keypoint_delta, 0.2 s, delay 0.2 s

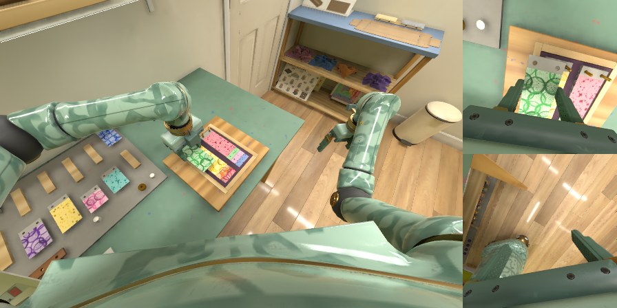R 414 518 341, 0 100 0, 99 0 11, 110. L -137 440 276, 0 100 0, 63 0 78, 57. Base. Camera 532, 0 86 51, 100 0 0

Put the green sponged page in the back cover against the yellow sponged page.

R499498498500501502500501502 L499499499495500492507501508 B521479495
